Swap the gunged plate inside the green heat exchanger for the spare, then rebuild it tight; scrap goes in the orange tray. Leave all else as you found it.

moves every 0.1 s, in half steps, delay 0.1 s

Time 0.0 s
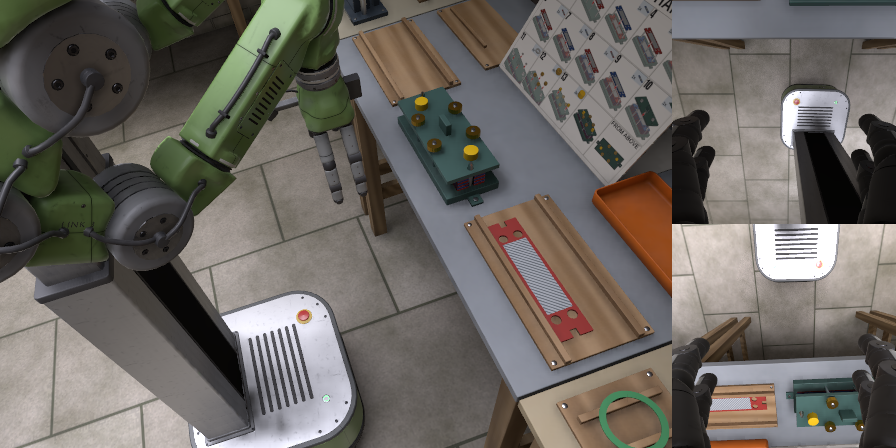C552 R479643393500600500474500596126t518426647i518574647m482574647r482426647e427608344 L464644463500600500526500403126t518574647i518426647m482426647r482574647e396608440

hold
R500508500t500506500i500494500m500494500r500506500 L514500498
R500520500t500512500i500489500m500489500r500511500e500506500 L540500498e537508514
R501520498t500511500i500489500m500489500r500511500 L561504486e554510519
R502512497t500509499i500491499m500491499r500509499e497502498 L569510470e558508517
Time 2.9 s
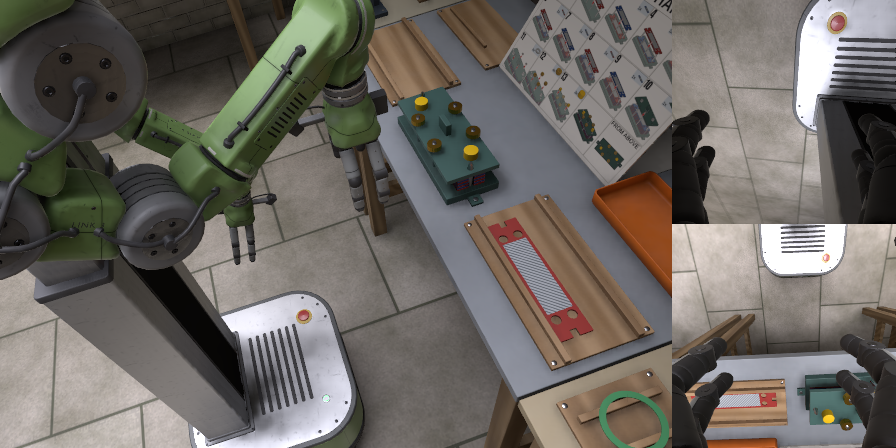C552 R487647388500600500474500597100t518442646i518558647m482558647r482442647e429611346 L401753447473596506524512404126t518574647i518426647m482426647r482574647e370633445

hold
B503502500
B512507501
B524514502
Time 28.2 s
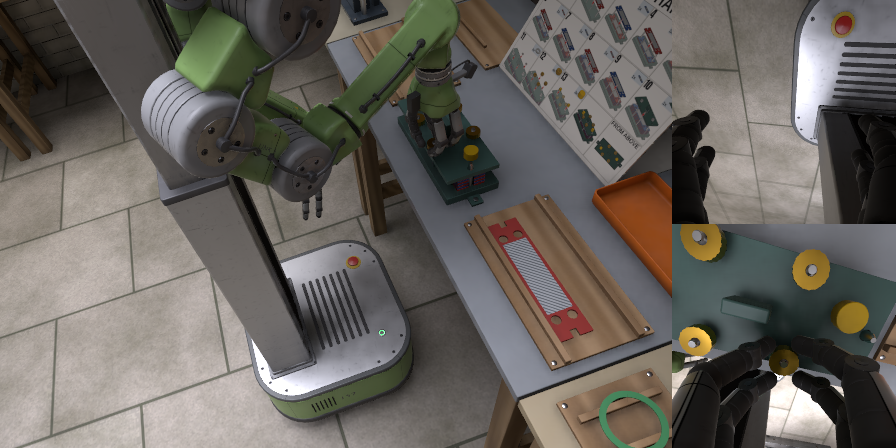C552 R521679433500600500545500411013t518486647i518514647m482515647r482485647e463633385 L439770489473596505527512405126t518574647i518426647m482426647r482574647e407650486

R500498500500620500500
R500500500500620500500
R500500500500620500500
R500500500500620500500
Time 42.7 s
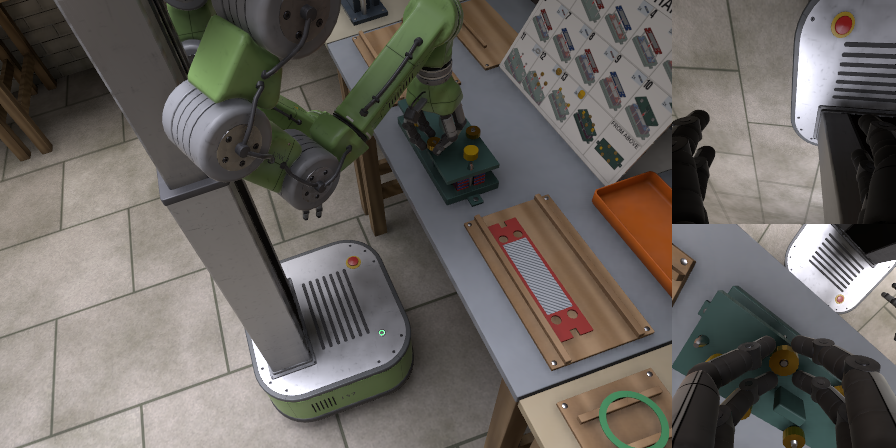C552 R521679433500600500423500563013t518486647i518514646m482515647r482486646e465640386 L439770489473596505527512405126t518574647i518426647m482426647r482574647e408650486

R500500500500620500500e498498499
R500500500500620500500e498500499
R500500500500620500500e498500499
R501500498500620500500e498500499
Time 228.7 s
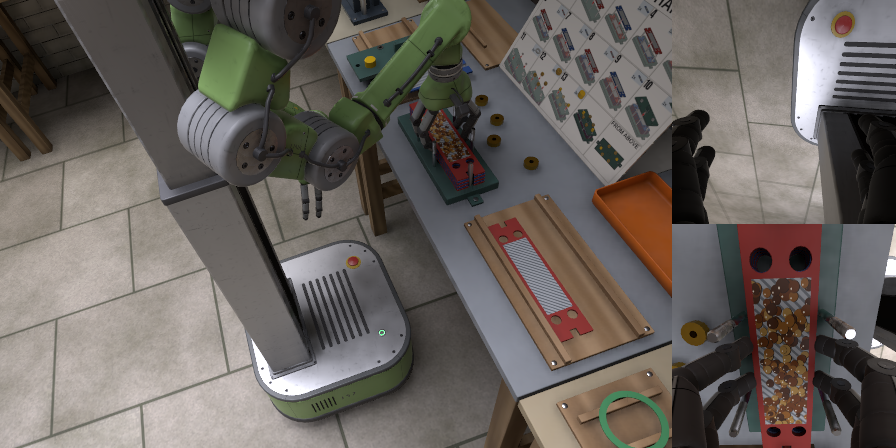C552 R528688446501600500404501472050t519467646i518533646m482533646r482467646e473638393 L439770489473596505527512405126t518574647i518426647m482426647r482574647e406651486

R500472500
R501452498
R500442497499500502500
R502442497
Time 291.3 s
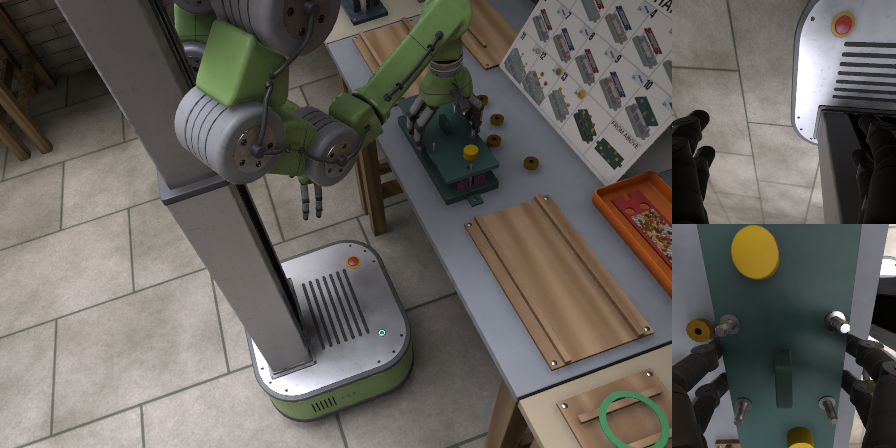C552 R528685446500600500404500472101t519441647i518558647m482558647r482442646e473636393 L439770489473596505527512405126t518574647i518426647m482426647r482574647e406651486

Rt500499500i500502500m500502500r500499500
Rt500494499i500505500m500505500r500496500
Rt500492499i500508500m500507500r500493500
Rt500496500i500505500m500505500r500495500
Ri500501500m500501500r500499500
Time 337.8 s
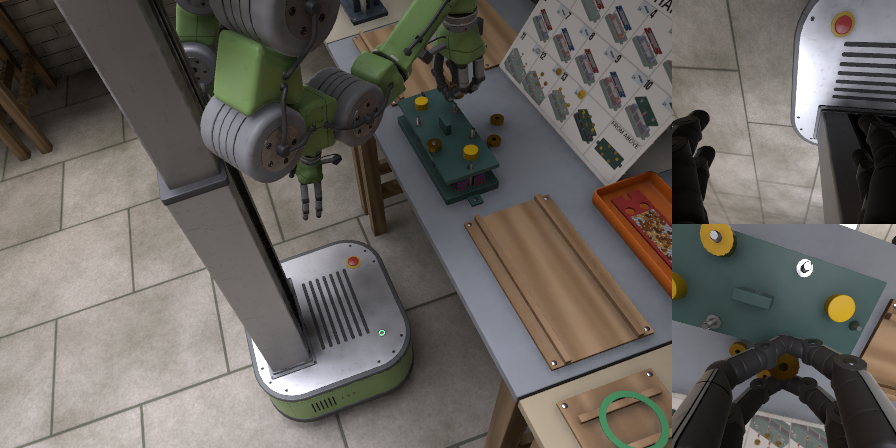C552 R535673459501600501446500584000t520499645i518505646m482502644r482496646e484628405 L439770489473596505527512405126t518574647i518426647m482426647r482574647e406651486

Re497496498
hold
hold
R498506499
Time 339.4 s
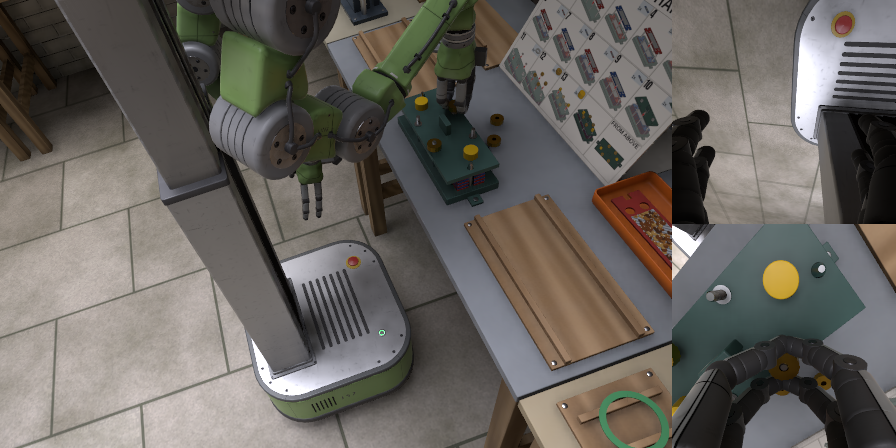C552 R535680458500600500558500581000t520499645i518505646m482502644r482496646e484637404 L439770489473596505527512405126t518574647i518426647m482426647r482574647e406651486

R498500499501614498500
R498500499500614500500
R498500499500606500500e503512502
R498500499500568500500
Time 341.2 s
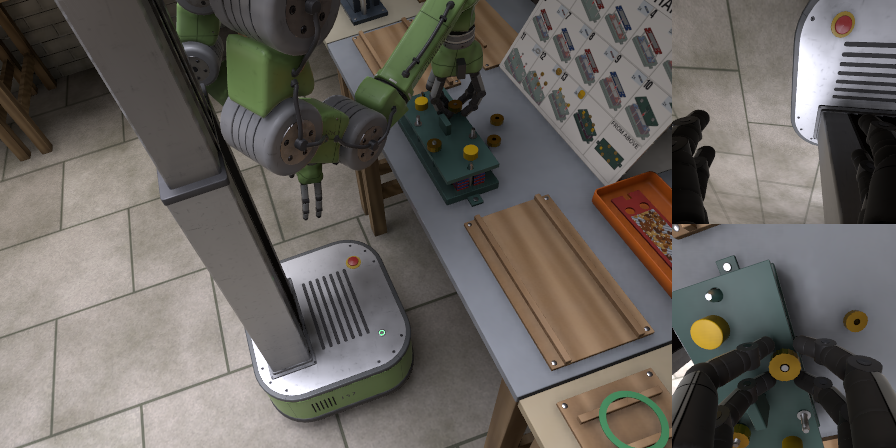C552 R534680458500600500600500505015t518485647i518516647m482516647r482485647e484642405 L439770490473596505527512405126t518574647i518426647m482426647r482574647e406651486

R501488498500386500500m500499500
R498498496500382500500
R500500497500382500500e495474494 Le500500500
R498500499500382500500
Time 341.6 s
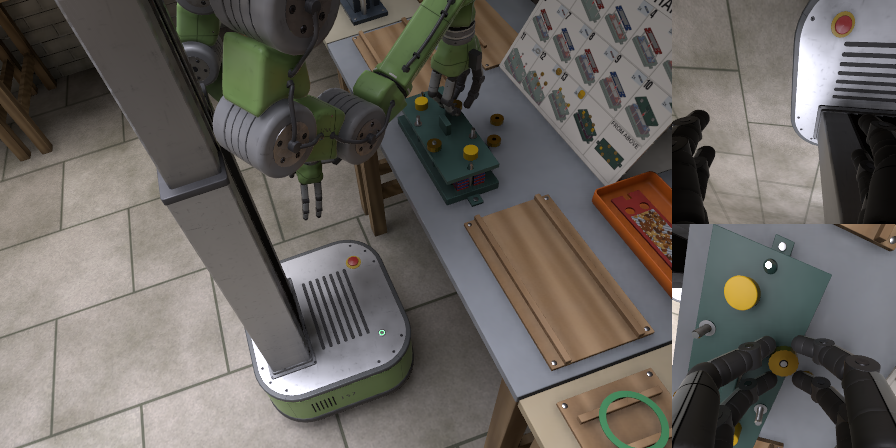C552 R534679458500600500563500578013t518486647i518515647m482515647r482485646e483636404 L439770490473596505527512405126t518574647i518426647m482426647r482574647e406651486

R498498499500380500500
R500498500500380500500
R500500500498382499500
R500500500498382499500
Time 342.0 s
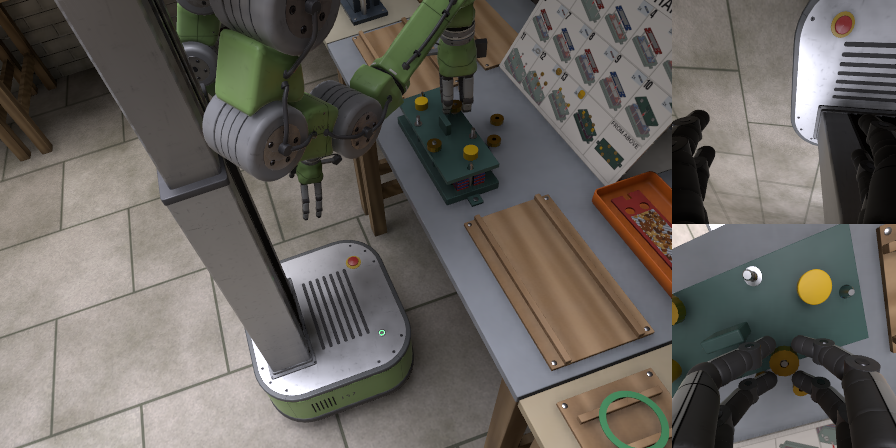C552 R534678458500600500493500600013t518486647i518515647m482515647r482485646e483633403 L439770489473596505527512405126t518574647i518426647m482426647r482574647e406651486

R498500499499382502500
R501498498499380502500
R501498498500380500500
R498498499500382500500e498496499
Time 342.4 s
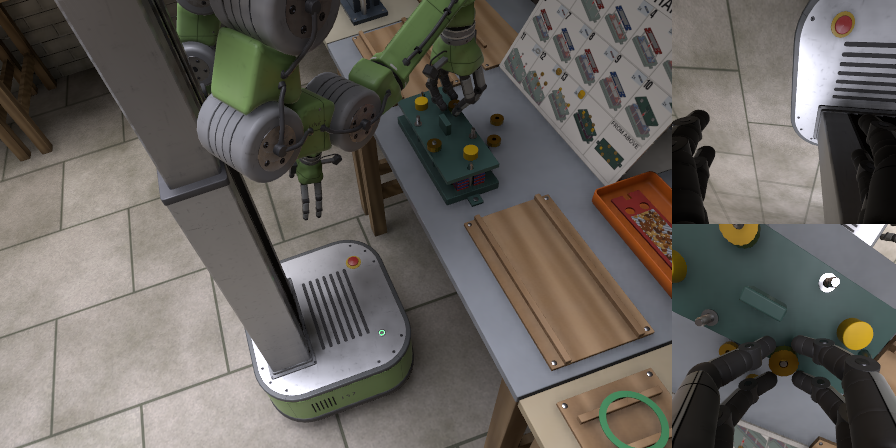C552 R535679458500600500420500560013t518486647i518515647m482515647r482485646e482629403 L439770489473596505527512405126t518574647i518426647m482426647r482574647e406651486

R498500499500382500500e500506500
R498500499500380500500
R500498500500380500500e500500500 Le500498500
R498500499500382500500e502504501
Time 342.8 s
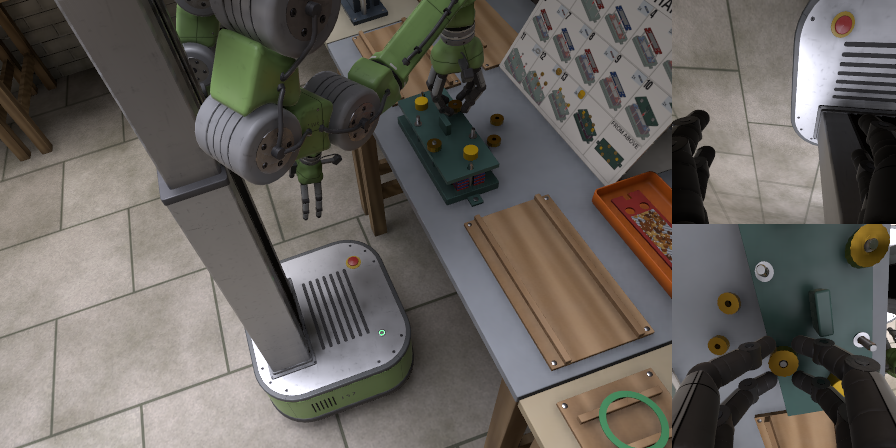C552 R534678458500600500405500467013t518486647i518515647m482515647r482485646e482628403 L439770489473596505527512405126t518574647i518426647m482426647r482574647e406651486

R498502499500382500500
R501500498500382500500e500502500 Le500498500
R500498500500382500500e502504501
R500498500500382500500e500502500
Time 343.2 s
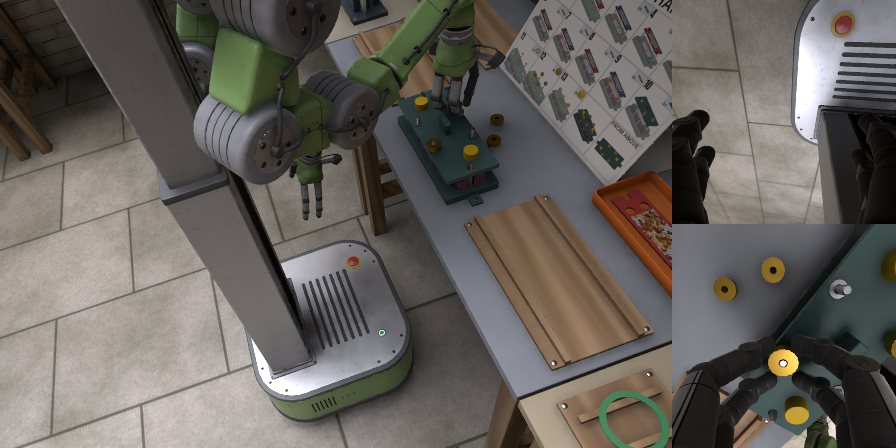C552 R535678458500600500462500407013t518486647i518515647m482515647r482485646e482629403 L439770489473596505527512405126t518574647i518426647m482426647r482574647e406651486

R498502499500380500500e500500500
R500508497500380500500t500503500i500497500m500497500r500502500
R500508497500382500500t500506500i500495500m500495500r500505500e500504500 Le500498500
R498506499500390500500i500495500m500495500e500504500
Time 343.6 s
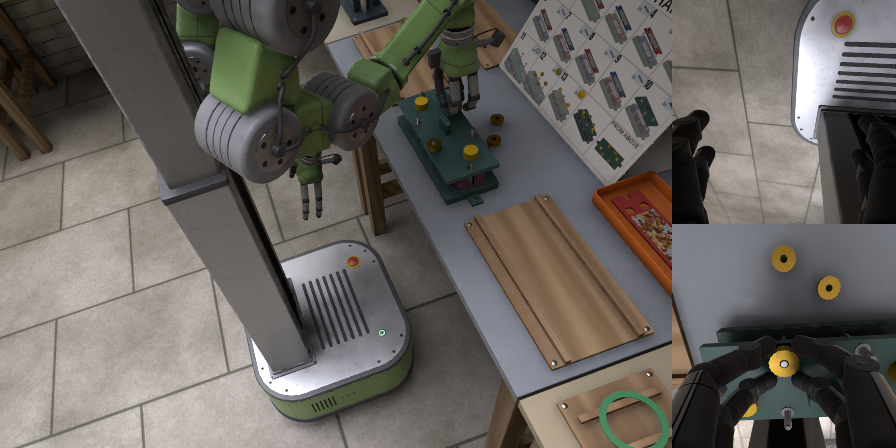C552 R534679458500600500536500407012t518486647i518514647m482514647r482486647e482628403 L439770490473596505527512405126t518574647i518426647m482426647r482574647e406651486

R500504500500430500500t500506500i500495500m500495500r500505500
R500502500500480500500t500505500i500494500m500495500r500505500
R498500499500542500500i500494500m500495500r500505500
R498500499500590500500t500502499i500498499m500498499r500501499
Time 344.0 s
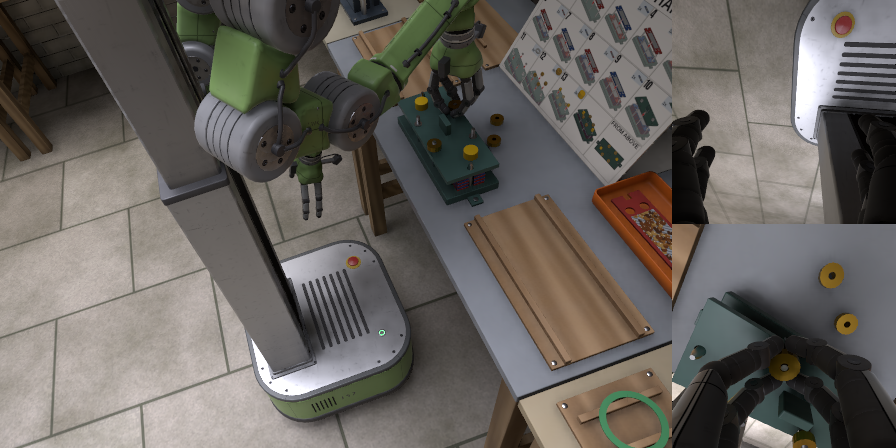C552 R535680458500600500577500436000t519493647i518509647m482508647r482491647e482629403 L439770489473596505527512405126t518574647i518426647m482426647r482574647e407651486

R500500497500614500500t500517491i500478488m500477488r500521489
R500500497500620500500t500530481i500461472m500461472r500538473
R498500499501620498500t500537472i500453458m500453458r500546460
R498498499501618498500t499534474i500456460m500456460r500542462
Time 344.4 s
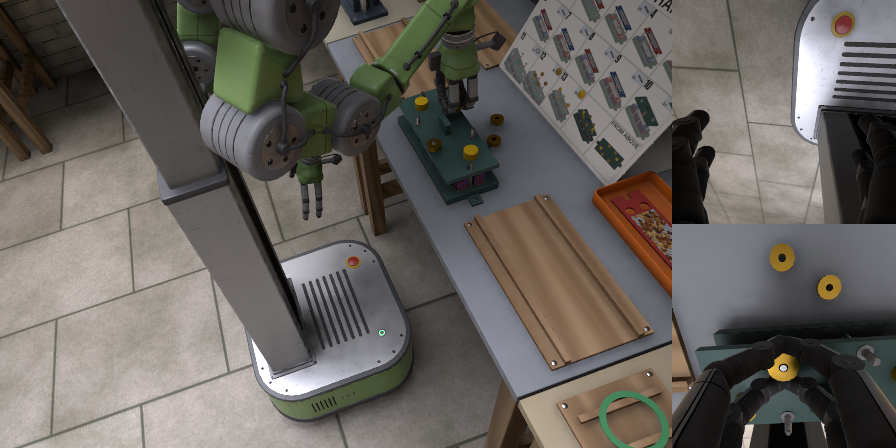C552 R535680458500600500514500401000t520497646i518503645m482503645r482497644e483632403 L439770490473596505527512405126t518574647i518426647m482426647r482574647e406651486

R500498500500618500500r500541463
R500498500500620500500t498534474
R500498500500620500500
R500498500500618500500e503512502
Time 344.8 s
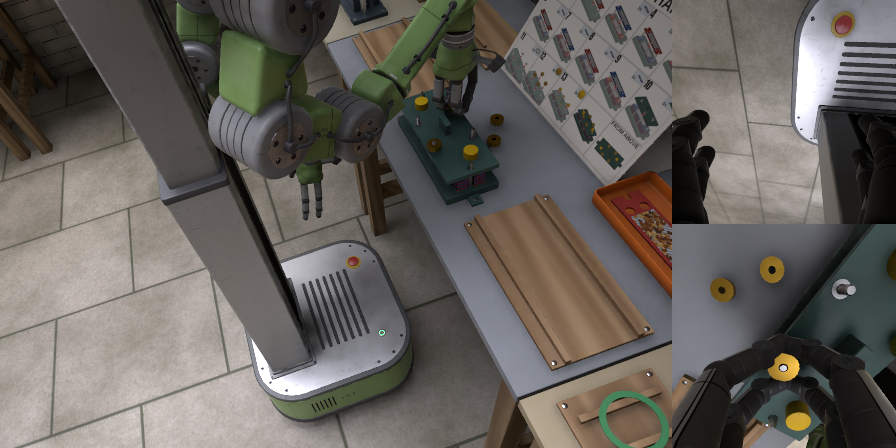C552 R534680458500600500427500432000t521497646i518504645m482504646r482498644e483638404 L439770490473596505527512405126t518574647i518426647m482426647r482574647e406651486

R501498498500618500500
R500498497500618500500
R500498497501620498500e502510501
R500498497500618500500e502502501
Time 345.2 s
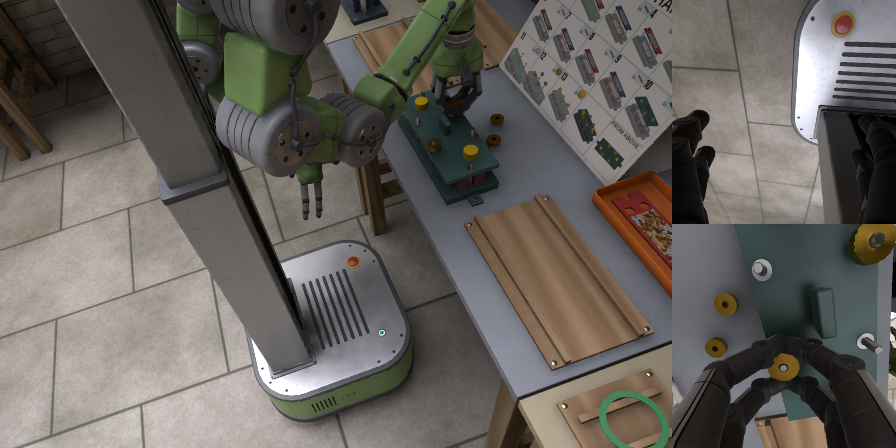C552 R534680458500600500400500500000t521496646i518504645m482504646r482498644e484640405 L439770490473596505527512405126t518574647i518426647m482426647r482574647e406651486

R500498497500620500500i500457461e500498500
R500498497500620500500m500455459e500498500
R500498497500618500500i500456461e500498500
R498498499500618500500t497533474e500500500
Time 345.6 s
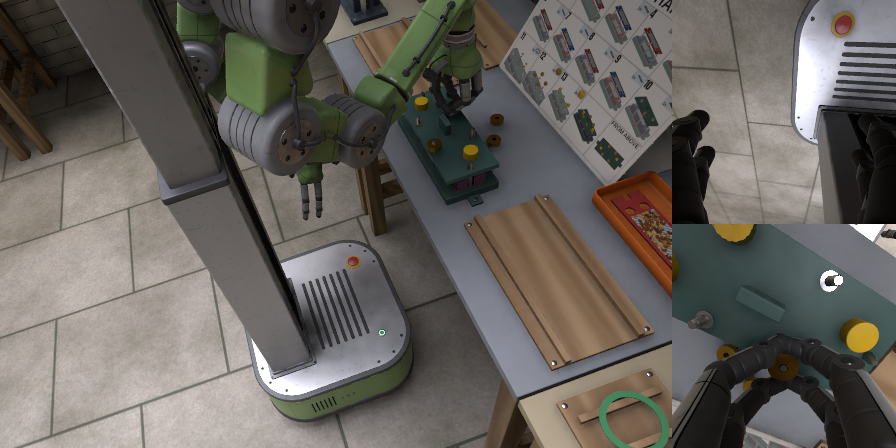C552 R535681458500600500444500583000t521498646i518504645m482504646r482498644e484641405 L439770490473596505527512405126t518574647i518426647m482426647r482574647e406651486

R498498499501620498500e498500499
R497498498501620498500e498500499
R497498498500618500500e498498499
R498500499500618500500e500500500
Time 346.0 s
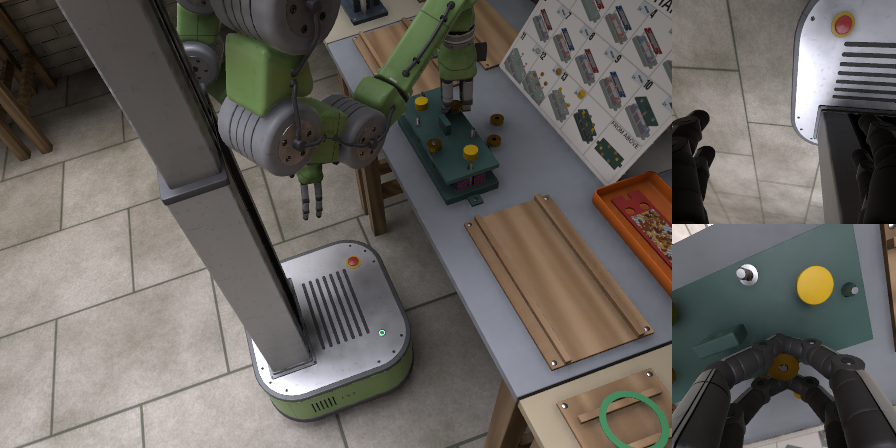C552 R535680458501600500515500599000t521497646i518504645m482505646r482498644e484641405 L439770490473596505527512405126t518574647i518426647m482426647r482574647e406651486

R498500499500620500500m500454458r500541464e500500500
R497498498501620498500e498500499
R498498499501620498500
R498498499503610500500t498533475i500457462m500455459r500540465
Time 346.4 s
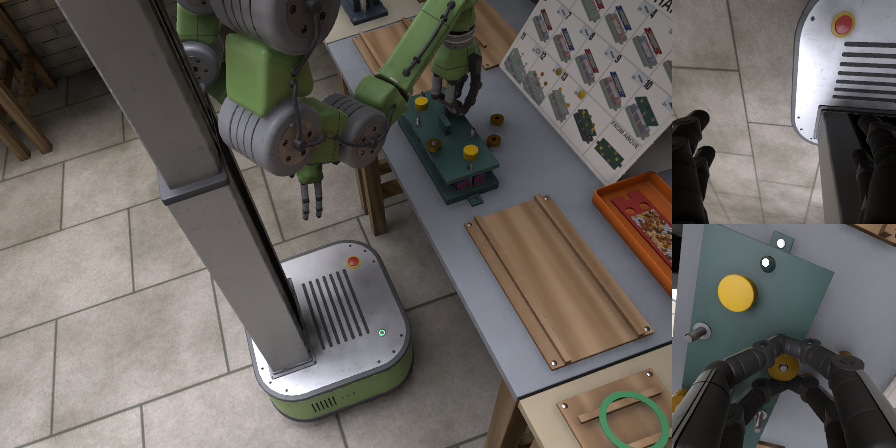C552 R535681458500600500585500553000t521498645i518503645m482505646r482499644e484641405 L439770489473596505527512405126t518574647i518426647m482426647r482574647e406651486

R498498499502570501500t498524483i500466474m500464472r500531477
R498498499500528500500t498505495i500490493m500487491r500508495
Rt498490501i500509501m500507500r500489503
Rt499490501i500511502m500509500r500487503
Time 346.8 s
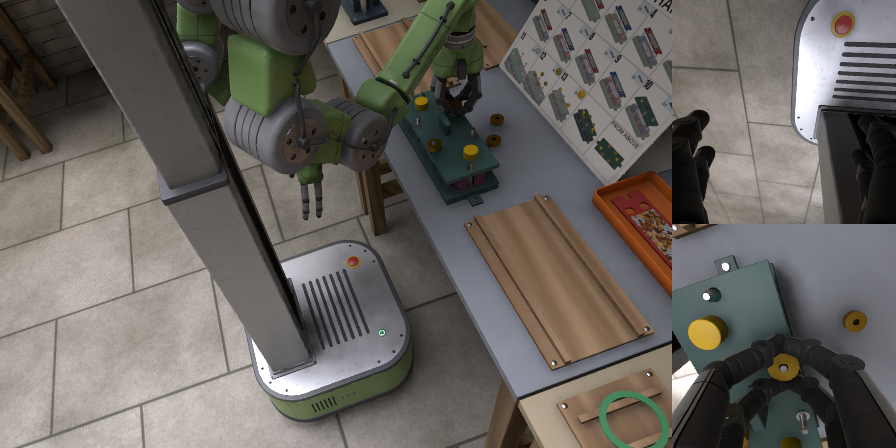C552 R535681458500600500600500503000t521495646i518503645m482505646r482499644e484643405 L439770489473596505527512405126t518574647i518426647m482426647r482574647e406651486

Rt499490502i500513503m500510502r500487503
Rt499495501i500510502m500508501r500489502
Ri500503500m500503500r500496501
Rt499500500r500499500
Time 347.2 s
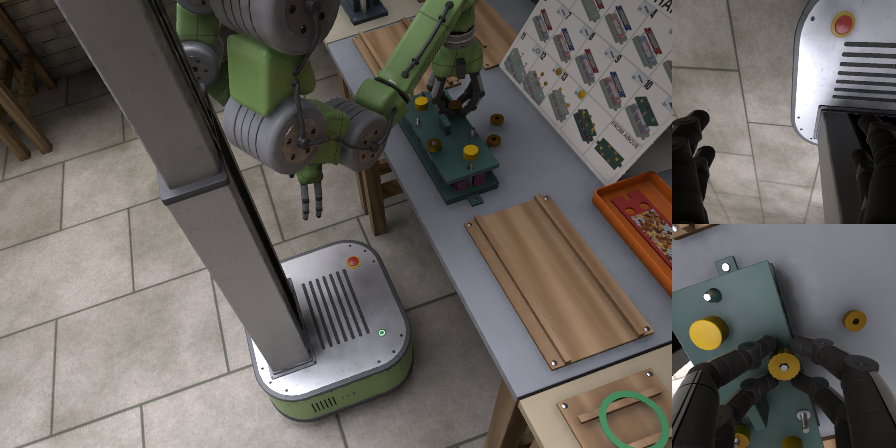C552 R535680458500600500600500503013t519486647i518515647m482514647r482486646e484643405 L439770489473596505527512405126t518574647i518426647m482426647r482574647e406651486

Ri500498500m500499500r500501500
R498500499
Ri500499500r500501500
hold
R500498500500492500500
R500492500500452500500
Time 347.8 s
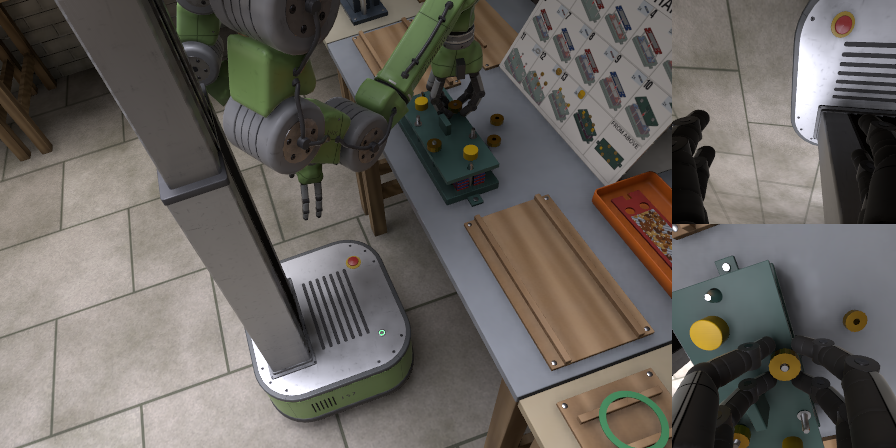C552 R534680458500600500600500503013t518485647i518514647m482514646r482485647e484643405 L439770489473596505527512405126t518574647i518426647m482426647r482574647e406651486

R500488500500410500500
R498490499500386500500
R498498496499382502500e495472494 Le498500499
R500498497499380502500
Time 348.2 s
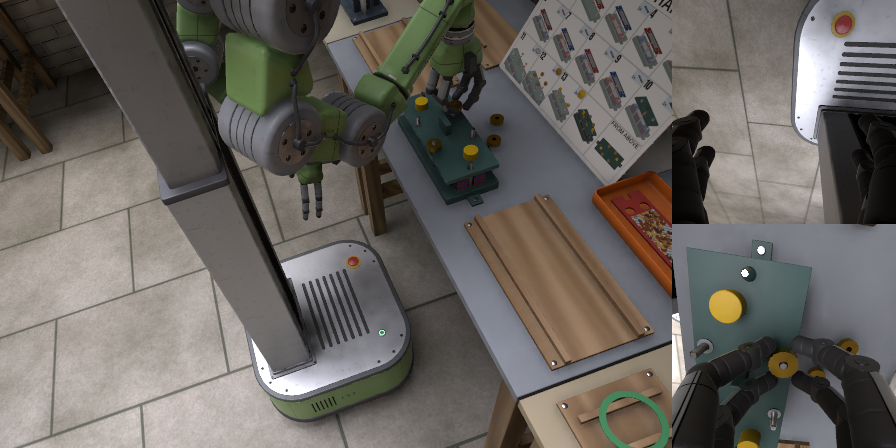C552 R535679458500600500584500554013t518485647i518514647m482514646r482486646e484640405 L439770490473596505527512405126t518574647i518426647m482426647r482574647e406651486

R500498497500380500500
R501500498500382500500
R500500500500382500500
R500498500500382500500
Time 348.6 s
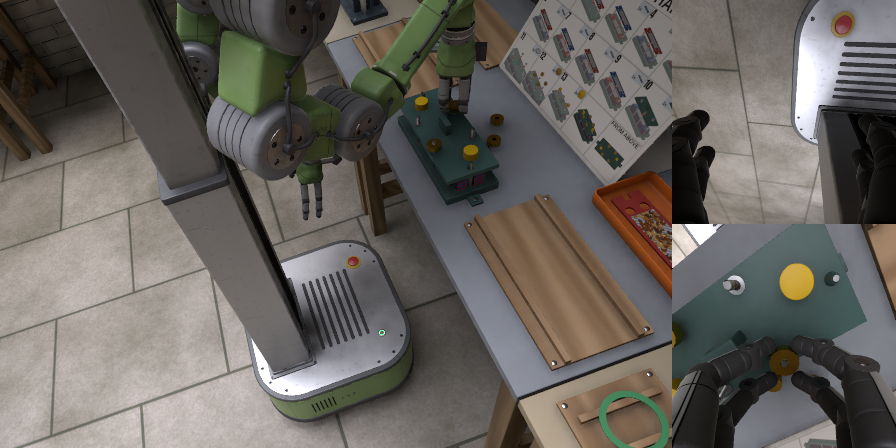C552 R535679458500600500514500599013t518485647i518514647m482514646r482486647e483635404 L439770489473596505527512405126t518574647i518426647m482426647r482574647e406651486

R498498499500382500500
R498500499500380500500e497474498 Le500500500
R498500499500382500500
R500500500500382500500e498486499
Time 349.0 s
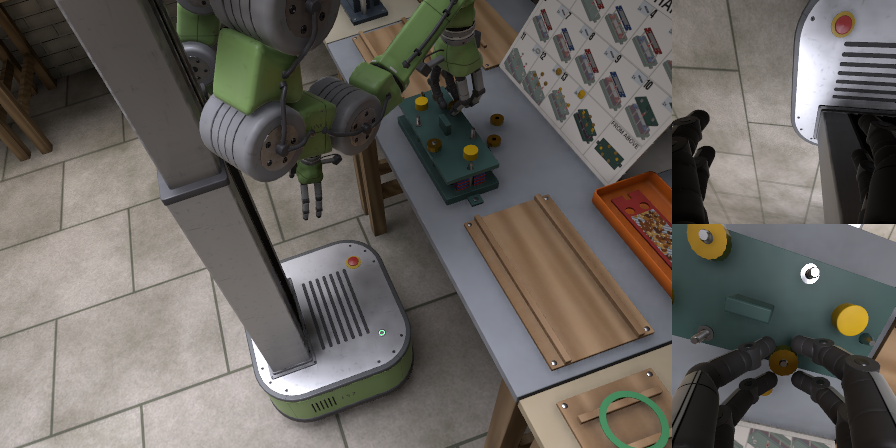C552 R534679458500600500434500575013t518485647i518514647m482514646r482486647e482631403 L439770489473596505527512405126t518574647i518426647m482426647r482574647e406651486

R501498498500382500500
R500498500500382500500e500496500
R498500499500382500500e500504500
R498500499498380499500
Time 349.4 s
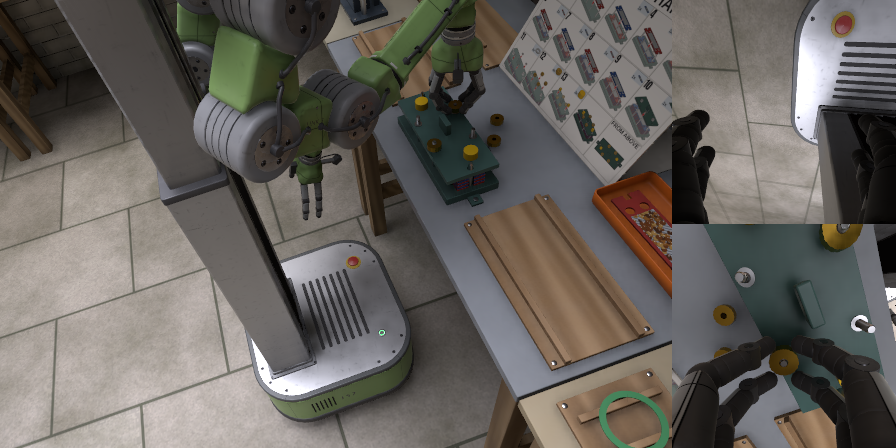C552 R535678458500600500400500500013t518485647i518514647m482514646r482486647e482628403 L439770489473596505527512405126t518574647i518426647m482426647r482574647e406651486

R498498499500382500500e500502500 Le500498500
R500500497500380500500e500506500
R501500498500382500500
R500500500500382500500e500502500 Le500498500
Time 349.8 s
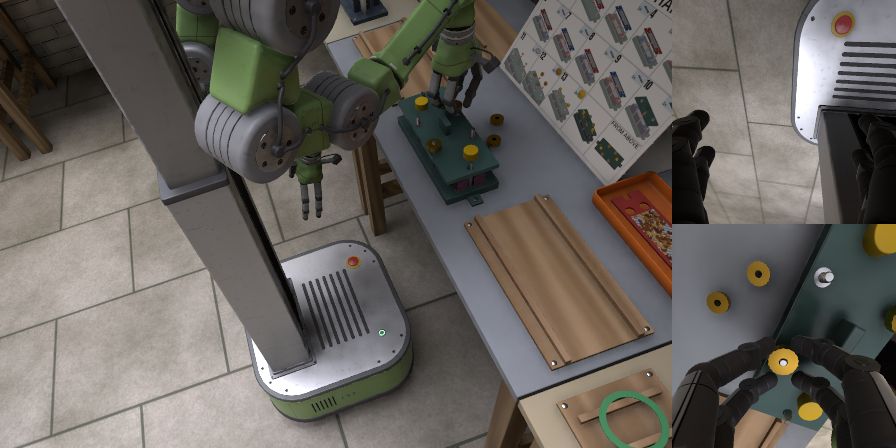C552 R534679458500600500435500424013t518485647i518514646m482514646r482486647e482629403 L439770490473596505527512405126t518574647i518426647m482426647r482574647e406651486

R498500499500380500500
R498502499500382500500e500502500
R498506499500382500500t500503500i500498500m500499501r500503500
R501508498500382500500t500505500i500496500m500496500r500505500e500508500 Le497500500
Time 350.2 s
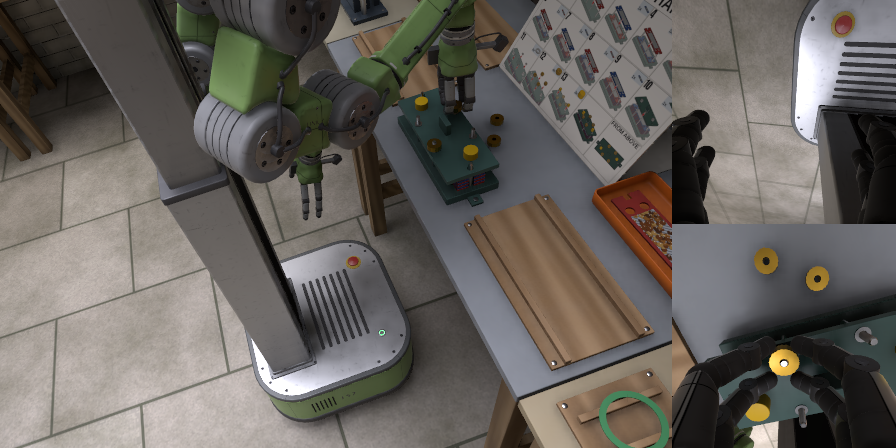C552 R534679458500600500515500401013t518485647i518514646m482514646r482486647e482628403 L439770490473596505527512405126t518574647i518426647m482426647r482574647e406651486

R501508498500388500500t500505500i500495500m500495500r500505500e500504500
R500504500500428500500t500505500i500495500m500495500r500505500e500500500
R498500499500480500500t500505500i500495500m500495500r500505500
R498500499500544500500t500505500i500495500m500495500r500505500
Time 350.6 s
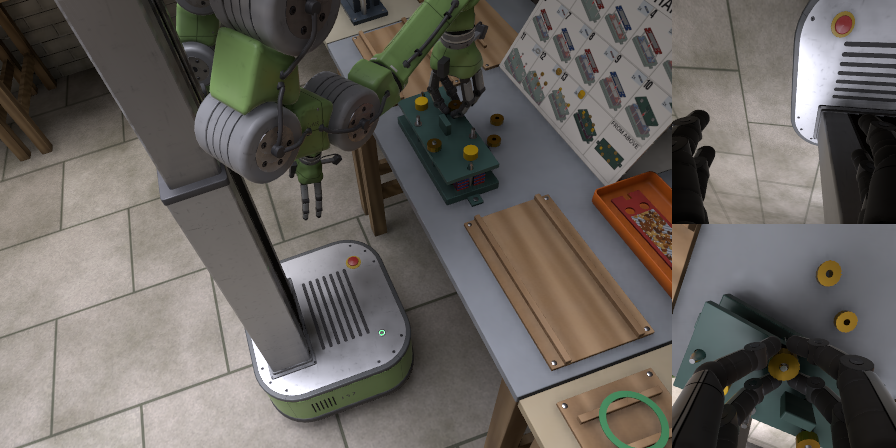C552 R535680458500600500577500436003t518491647i518510646m482509647r482491647e482629403 L439770489473596505527512405126t518574647i518426647m482426647r482574647e406651486

R500500497500592500500t500502499i500498499m500498499r500502499
R501500498500614500500t500516492i500479489m500478488r500522488
R498500499500618500500t500529481i500462472m500461471r500539472
R498500499501618498500t500536473i500454459m500452458r500547459
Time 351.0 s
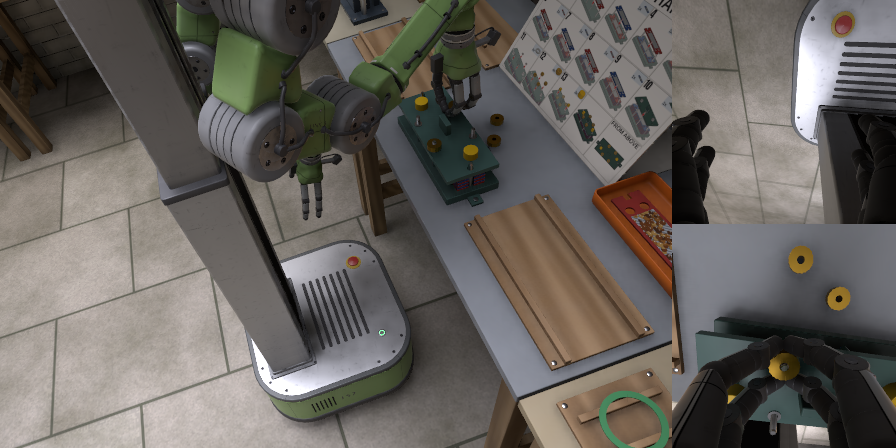C552 R535681458500600500535500406000t518494647i518506646m482507646r482494646e482631403 L439770490473596505527512405126t518574647i518426647m482426647r482574647e406651486

R498498499501620498500i500458462m500456460r500542461
R500498500500620500500i500458463r500541463
R500498500500620500500m500455460
R498498499500618500500
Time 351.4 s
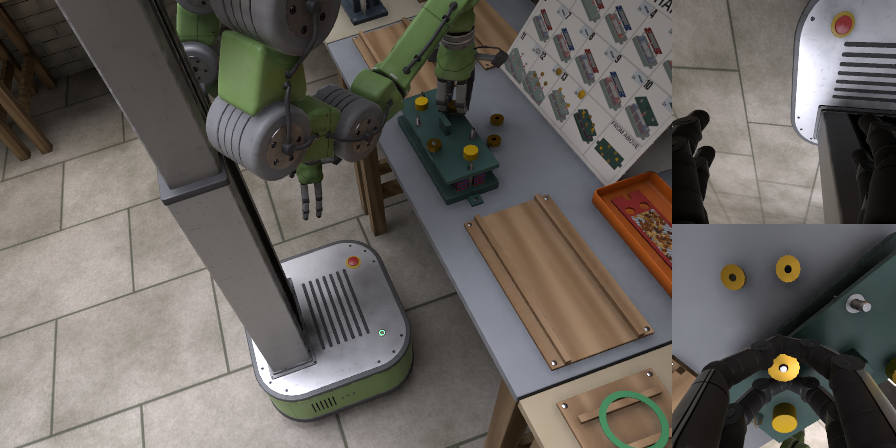C552 R534681458500600500452500412000t520496646i518502644m482504645r482499644e483636404 L439770489473596505527512405126t518574647i518426647m482426647r482574647e406651486

R498498499500618500500
R500498500500618500500
R500498500500618500500
R498498499500620500500e503504502
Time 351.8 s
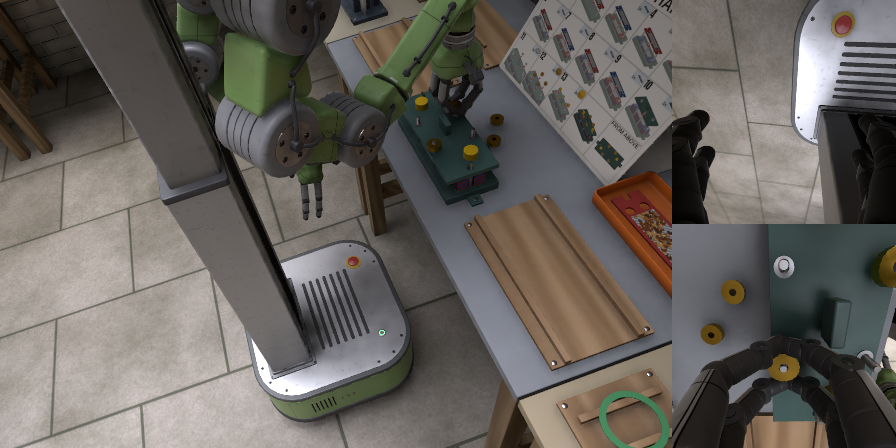C552 R534681458500600500402500479000t520496646i518501644m482505646r482499644e484640404 L439770490473596505527512405126t518574647i518426647m482426647r482574647e406651486

R500498500498620499500m500454459e502498501
R501498498498618499500e502496501
R500498497500618500500e500498500
R500498497501618498500e500498500
